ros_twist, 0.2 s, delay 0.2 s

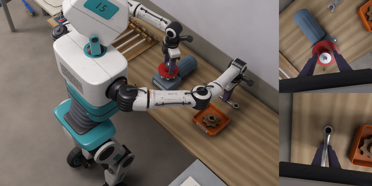R 595 -407 14, 0 0 -100, -100 -6 0, 19. L 423 -128 147, 0 1 -100, -43 -90 -1, 62. Base. Camera -497 -899 1495, 41 44 -80, 75 -66 2

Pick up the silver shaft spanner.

right_twist: {linear: {x: 0.005, y: 0.001, z: 0.190}, angular: {x: -0.01, y: 0.00, z: 0.02}}
right_gripper: {position: 0.000}
left_twist: {linear: {x: -0.039, y: 0.030, z: 0.143}, angular: {x: -0.04, y: 0.02, z: -0.43}}
left_gripper: {position: 0.056}
cmd_vel: {linear: {x: 0.000, y: 0.000}, angular: {z: 0.00}}
